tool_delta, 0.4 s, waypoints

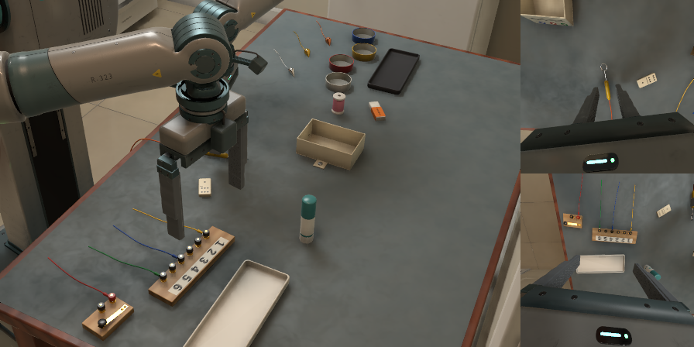R -68 681 759, 0 100 0, 60 0 80, 128. L -71 830 1116, 0 100 0, -25 0 -97, 41. Camera 1653, 1 63 77, 100 -1 0

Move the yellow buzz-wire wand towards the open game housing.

R500499500500500500500 L500500526500500500495
